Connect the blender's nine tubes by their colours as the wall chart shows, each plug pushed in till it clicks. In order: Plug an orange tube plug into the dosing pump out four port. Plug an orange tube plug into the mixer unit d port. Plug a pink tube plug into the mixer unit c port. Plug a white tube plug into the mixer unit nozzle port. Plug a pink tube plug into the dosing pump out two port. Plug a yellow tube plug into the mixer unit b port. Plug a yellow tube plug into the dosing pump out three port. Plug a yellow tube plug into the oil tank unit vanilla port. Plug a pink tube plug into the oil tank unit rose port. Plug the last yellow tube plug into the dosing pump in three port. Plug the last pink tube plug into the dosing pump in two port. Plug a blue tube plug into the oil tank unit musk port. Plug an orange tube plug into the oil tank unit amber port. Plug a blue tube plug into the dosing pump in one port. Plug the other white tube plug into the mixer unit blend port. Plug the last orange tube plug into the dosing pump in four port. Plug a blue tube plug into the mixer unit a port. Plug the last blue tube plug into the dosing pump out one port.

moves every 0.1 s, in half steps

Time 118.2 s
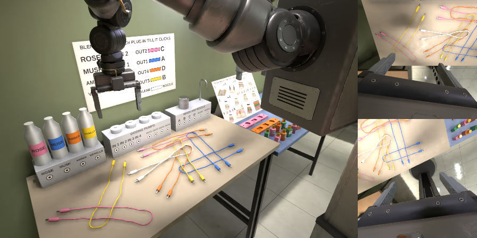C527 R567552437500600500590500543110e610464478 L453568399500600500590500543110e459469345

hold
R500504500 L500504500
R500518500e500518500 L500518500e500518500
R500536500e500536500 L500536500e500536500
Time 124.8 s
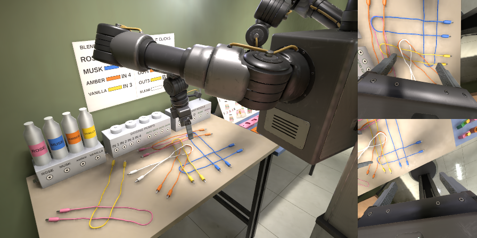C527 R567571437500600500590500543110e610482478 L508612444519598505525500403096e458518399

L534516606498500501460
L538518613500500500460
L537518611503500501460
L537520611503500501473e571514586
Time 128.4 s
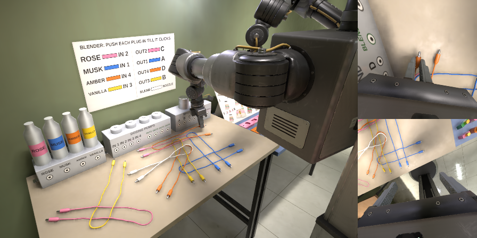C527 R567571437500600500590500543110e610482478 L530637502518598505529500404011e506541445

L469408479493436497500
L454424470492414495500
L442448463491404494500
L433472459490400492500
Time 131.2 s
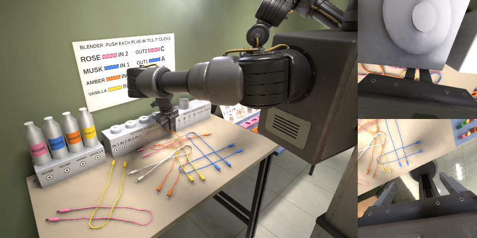C527 R567571437500600500590500543110e610482478 L486637489505597525577480561011e470549416

hold
hold
hold
hold
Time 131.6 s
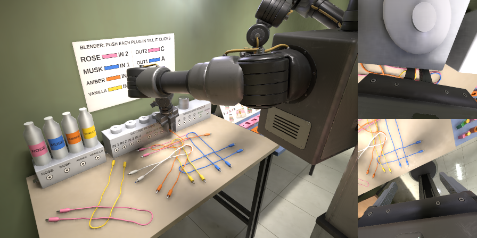C527 R567571437500600500590500543110e610482478 L486637489505597525577480561011e470549416

hold
L491498512504498502514
L495500508
L504502495
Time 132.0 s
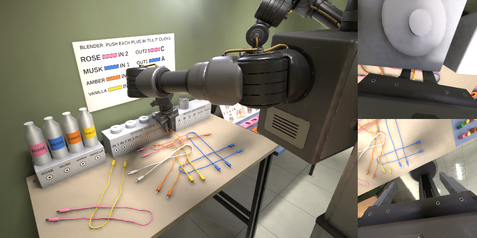C527 R567571437500600500590500543110e610482478 L486637490505596526576480561025e470549416

L504502491
L505494492
L509466495500504500500
L516438492498514501500
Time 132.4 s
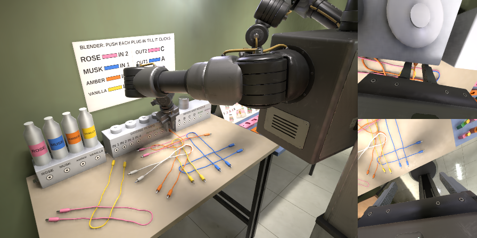C527 R567571437500600500590500543110e610482478 L487633489505596527578480560025e468548415

L539420491498544504500
L562422490497576507500e504436519
L580444493496598509500e521440534
L590472497497606511500
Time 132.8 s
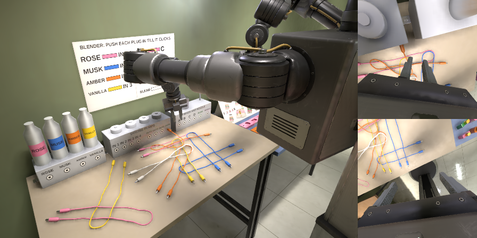C527 R567571437500600500590500543110e610482478 L500619487512597520598485510025e469536417

L597492502500610512500
L596506505503608512500
L595512506505608511500
L592518505506606510500e559486555
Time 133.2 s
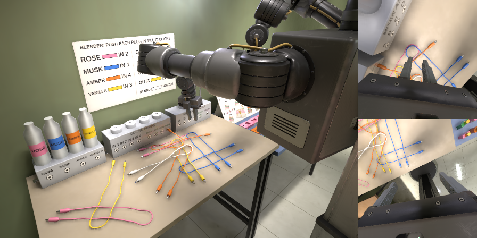C527 R567571437500600500590500543110e610482478 L517620487516598512584493446025e479533428

L585532505507604508500e562496552
L573544505508592505500e556510543
L550548505505558501500e541520529
L525548503503526501500
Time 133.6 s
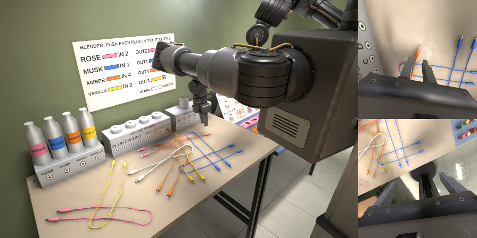C527 R567571437500600500590500543110e610482478 L533630489518598506534499406025e491534437

L509532499
hold
hold
hold
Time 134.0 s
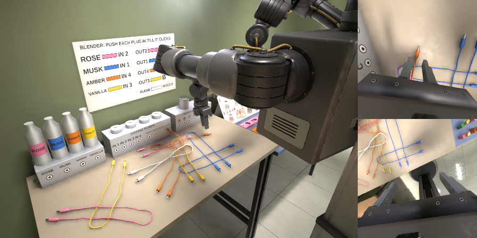C527 R567571437500600500590500543110e610482478 L534632489518598506533499406025e492536438

hold
L504524502502502499500
L507548503
L510558501
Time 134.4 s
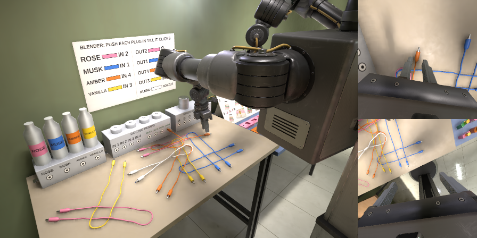C527 R567571437500600500590500543110e610482478 L535639489518598506532500405025e493540438

L509548504
L507536503501500502500
L505524501
hold
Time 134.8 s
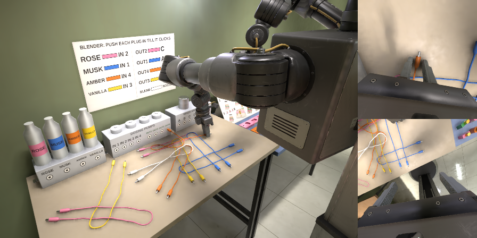C527 R567571437500600500590500543110e610482478 L536645489518598506532500405025e496546439

hold
L500500500
L500500500500500500474
hold
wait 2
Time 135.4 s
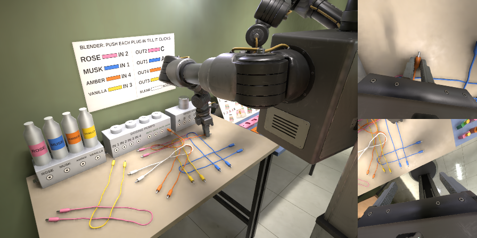C527 R567571437500600500590500543110e610482478 L536646489518598506532500405012e496546439

hold
hold
hold
hold
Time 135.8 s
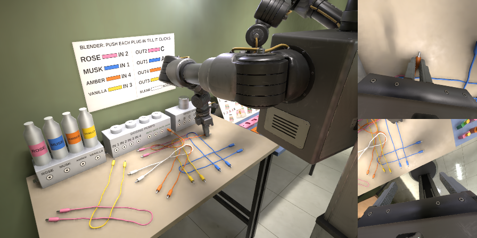C527 R567571437500600500590500543110e610482478 L536646489518598506532500405011e496546439

hold
hold
L500468500
L500434500
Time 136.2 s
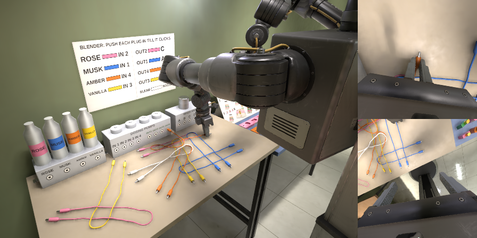C527 R567571437500600500590500543110e610482478 L536644489518598506532500405011e496545439

L499400503500494500500e482428497
L502380503499484498500
L501370509499470498500
L499374514499456498500
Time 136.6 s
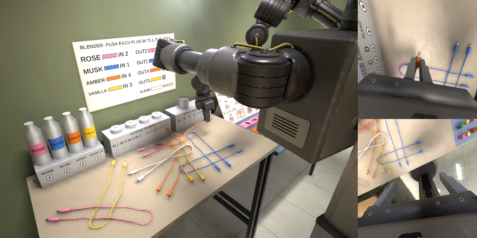C527 R567571437500600500590500543110e610482478 L536620490517598509543501410011e491530437

L496390524500434500500
L493406535500414500500e511454503
L493434542499400498500e523470512
L490460546502392499500e537470519
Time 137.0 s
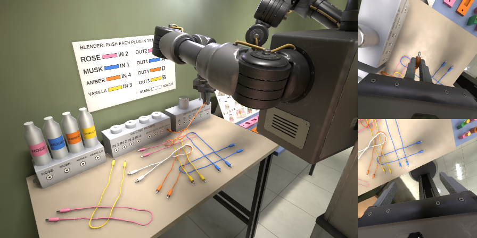C527 R567571437500600500590500543110e610482478 L535601497510598517585500448011e492520437

L489488547502392499500e545482524
L487506548503392501500e558488530
L486534546503394501500e567518537
L483560545503400501500e569546537
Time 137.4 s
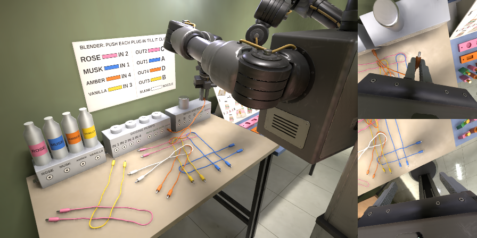C527 R567571437500600500590500543110e610482478 L532600505497598521599500513011e504519443

L483594538503420501500e559580532
L484612531503442501500
L485622521501468502500
L485616518500488500500
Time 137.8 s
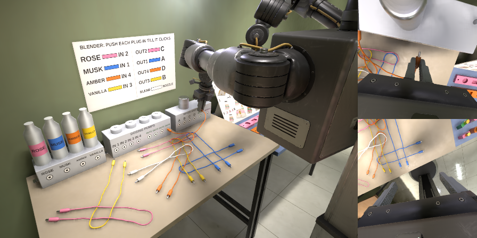C527 R567571437500600500590500543110e610482478 L529620513487598517579500561011e516536449

L491592512
L494566506
L497534502
L498512501501500502500
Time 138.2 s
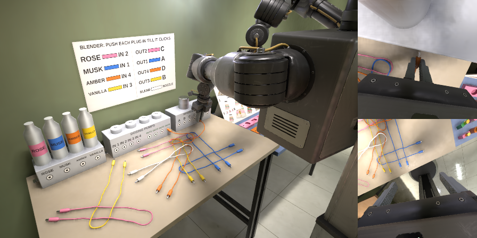C527 R567571437500600500590500543110e610482478 L527637515487598517578500562011e522547449

hold
hold
hold
Le495514496
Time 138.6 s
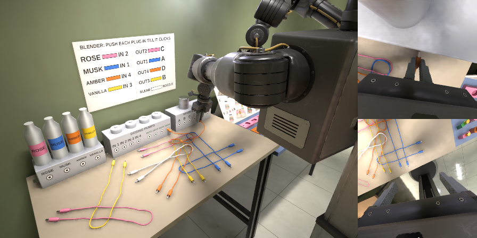C527 R567571437500600500590500543110e610482478 L527637515486598517578500563011e523547449

Le497524495
Le496524493
Le499524494
Le498528492
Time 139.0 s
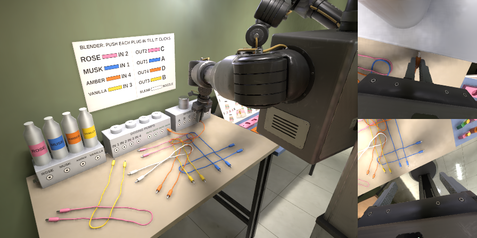C527 R567571437500600500590500543110e610482478 L527637515486598517578500562011e522552448

Le498526492
Le499524494
Le498526492
hold
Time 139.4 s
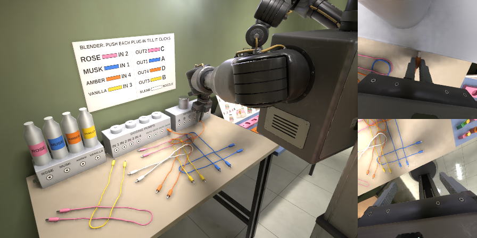C527 R567571437500600500590500543110e610482478 L527637515486598517578500562011e521557447

Le494526490
Le493530488
L499502498e494532487
Le496536486
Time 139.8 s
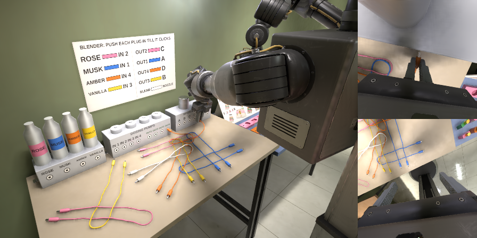C527 R567571437500600500590500543110e610482478 L527637516486598517578500562011e521562445

Le498538485
Le499534487
L499500503
L498502504e501512495
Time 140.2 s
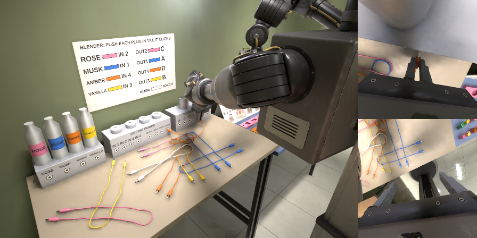C527 R567571437500600500590500543110e610482478 L527637515486598517578500563011e521568443

L494500509
L491502512
L489498516502500499500
L487500517
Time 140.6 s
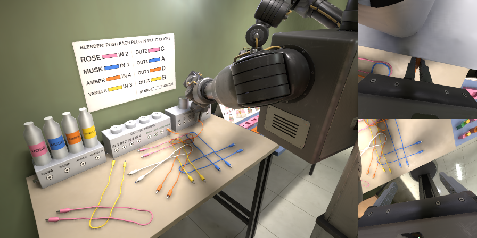C527 R567571437500600500590500543110e610482478 L525637517486598517578500563012e521567443

L485500518
L485500521
L484500519
hold
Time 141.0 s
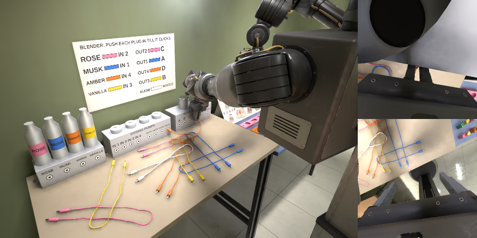C527 R567571437500600500590500543110e610482478 L524637519487598516578500562012e523563445

hold
R511508519500524500460 L497500507504500502514
R532516537500552500460 L500500500
R553524557500576500460 L502500499
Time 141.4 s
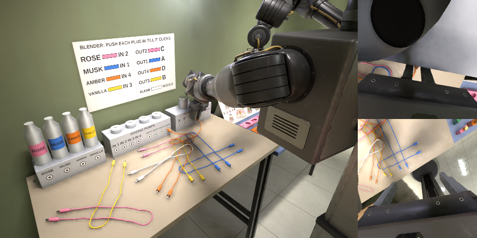C527 R569572439500600500595500533110e613484481 L524637520487598517578500562018e522564444

R571528567500590500460 L505496497
R584532573500596500460e587520559 L505470490500504500500
R583532571500590500460e592504545 L504446484497508499500
R555520548500560500462e566496523 L500454484497510499500
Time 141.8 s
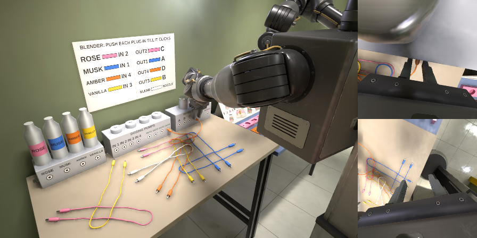C527 R586579455500600500593500463050e629487492 L524632518487598517580500560026e520564444

R526508524500530500500 L496474486496510498500
R513504511499514498500 L493488485496510498500
R510506508499512498500 L494488487496512498500
R511506510500512500500 L497490488496512498500
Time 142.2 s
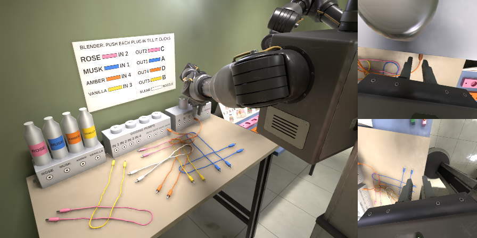C527 R590580458500600499585500448026e635488495 L524628515489598516584500554026e518563444

R514504512503512501500 L507484496499514498500e503516493
R514504512502512499500 L515480505504516500500e525548487
R512504509500512500500 L504486495500512500500e541572480
R512506509500512500500 L485498479495508499500e543568479
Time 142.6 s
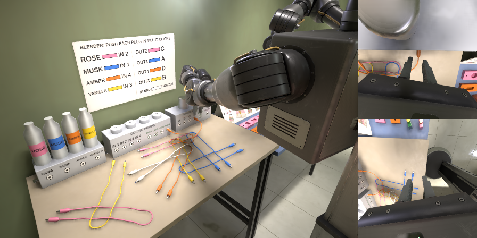C527 R593582461500600500580500440026e638489496 L525624515492598518589499545026e522571441

R512504512500512500500 L483500473492508498500e534542486
R512506512500512500500 L490496480495510499500e525520494
R513504511500512500500 L495490489497512502500e525512499
R513504511500512500500 L498490489498512501500e527512498
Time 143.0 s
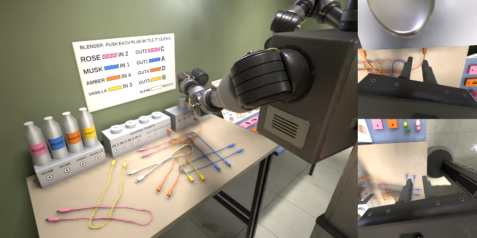C527 R595583463500600500575500434026e641490497 L522623511494599514592500539026e527577440

R512504509500512500500 L497490488497510499500e529512498
R509504506500508500500 L498494489497506499500e526518493
Le522526487
Le517530482
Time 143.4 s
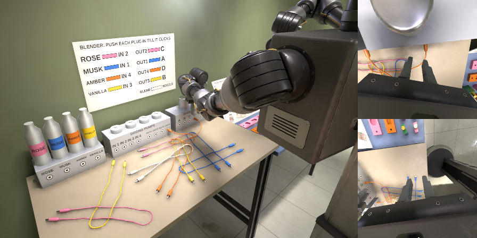C527 R597583465500600500571500429026e643491498 L522622509496599513594500534026e533581438

Le513530483
Le510528482
Le507526481
Le503524482
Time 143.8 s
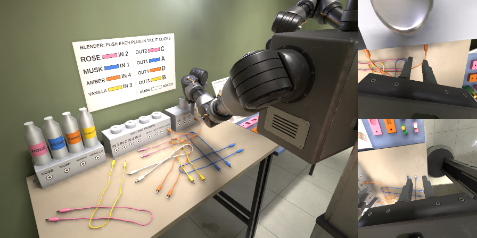C527 R597583465500600500571500429026e643491498 L522622509496599513594500534026e535586435

Le501524483
R505502504500506500500 L496498493500506500514e502522485
R535514530500536500500 L485492472495528499500e513516490
R564524555500562500500 L484494470493528500500
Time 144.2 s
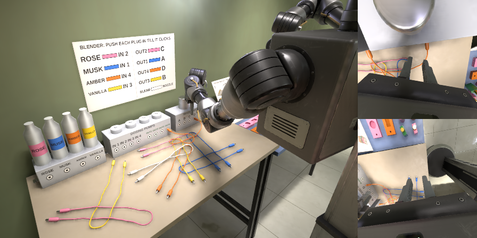C527 R600584467500600500564500423026e647492499 L520622506497599512596500526034e536590432

R556520546500548500500 L493498485496514500500
R527508521500520500500
hold
hold
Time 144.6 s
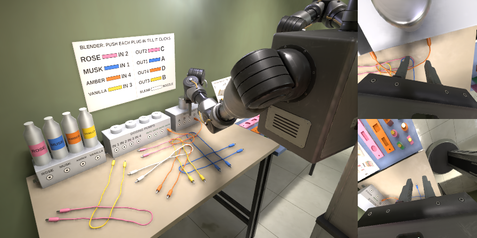C527 R608587473500600499545500411026e656495502 L520621505497599510598501520040e537591432

hold
hold
L504498502
hold
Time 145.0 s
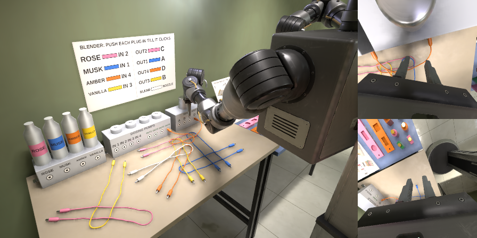C527 R607587473500600500545500411026e656495502 L520621505497599510598500520040e537591432

R499500498
hold
hold
hold
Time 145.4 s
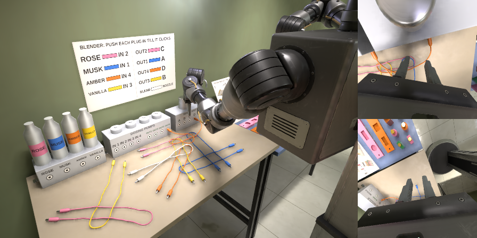C527 R607587473500600500545500411026e656495502 L519621505498599510598500520040e537591432

hold
hold
hold
hold
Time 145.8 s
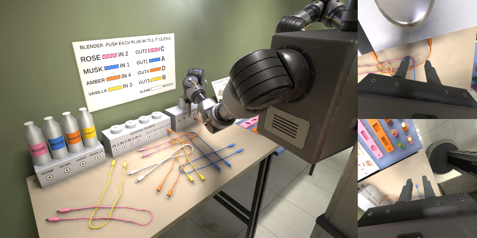C527 R607587473500600500545500411026e656495502 L520621505498599510598500520040e537591432

L495500508526498512500
L491496512552498524500
L490494511564500529500
L488488507564500529500
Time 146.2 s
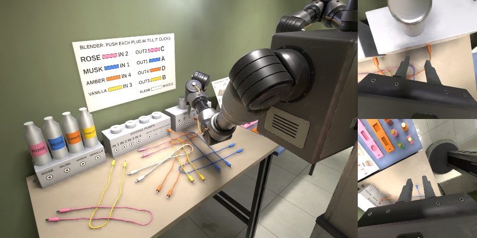C527 R607587473500600500545500411026e656495502 L518620507484591538597508523040e532602421

L489490502556500522500
L491492496544502518500
L490490492538504517500
L488488484532508518500
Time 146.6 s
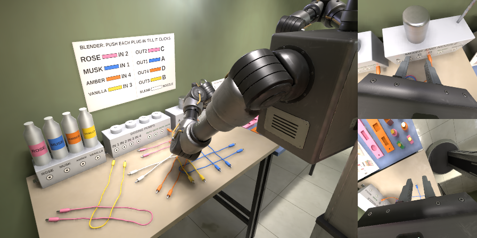C527 R607587473500600500545500411026e656495502 L516618507471570566595515526040e501602406

L482490471523510519500e365420467
L477490462513512522500e396426472
L474490457505516523500e419434474
L471490452497520525500e441454468
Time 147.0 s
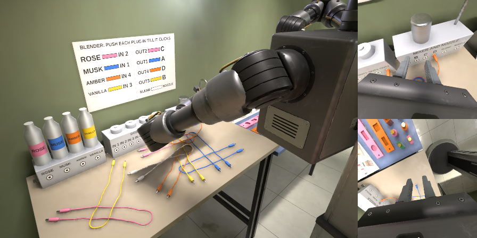C527 R607587473500600500545500411026e656495502 L513616501468557575594525522040e478586400

L468490451490522530500
L467492450486524532500
L464492449486524534500
L462496448485526537500
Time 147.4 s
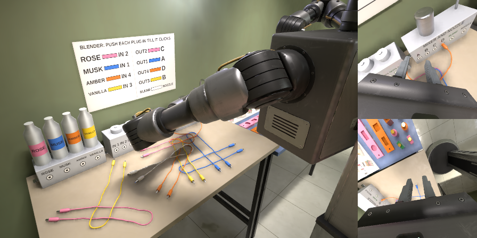C527 R607587473500600500545500411026e656495502 L505614489468556577588548502040e469580392

L458498450482528539500
L454502451481530542500
L452508452479532543500
L449510454479532543500e458430462
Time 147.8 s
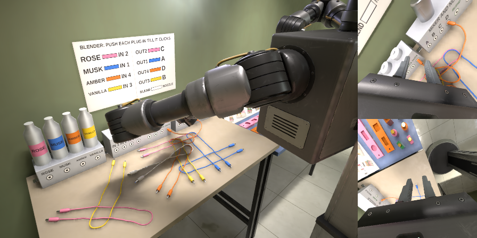C527 R607587473500600500545500411026e656495502 L496614479467556576568570477040e459568384

L448514457477532542500e468444463
L446518460470530544500e476456472
L444524461463530543500e485460486
L443528464455530541500e490458511
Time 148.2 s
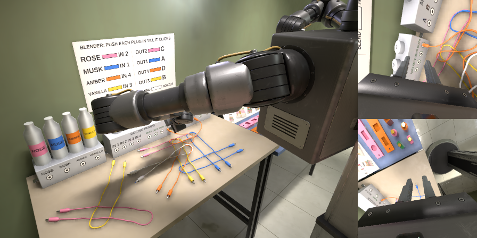C527 R607587473500600500545500411026e656495502 L485617470466561572536579450040e454558378

L442532465448530538500e497460530
L443534467443528533500e503462547
L442534470438526528500
L447532474439524523500e512462563
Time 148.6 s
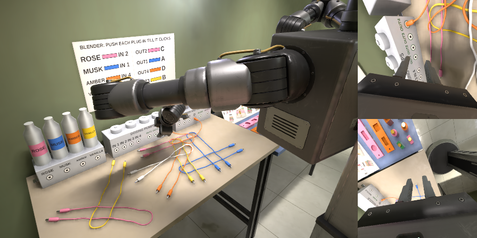C527 R607587473500600500545500411026e656495502 L473624463463576553504558419040e454551385

L451530473439524518500e514464562
L458528477443522514500
L464524480447520509500e521476558
L470520485456518505500e520470553
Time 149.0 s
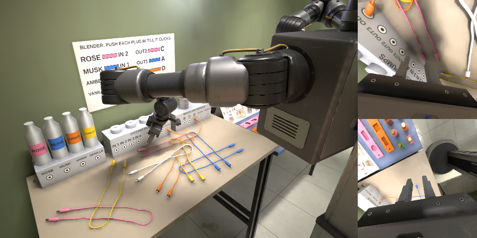C527 R607587473500600500545500411026e656495502 L464630458461588525484521403040e457545396

L474514488464514503500e519470547
L483510492475510501500e514476534
L491506494484506500500e513488525
Le505490511
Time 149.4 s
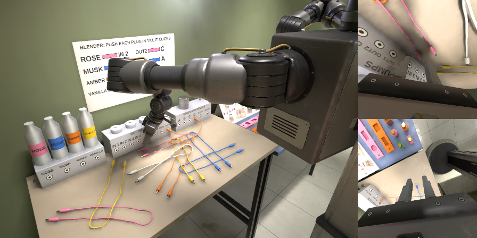C527 R607587473500600500545500411026e656495501 L460633456461591511476501403040e460540403

hold
hold
hold
L490524499500498504500
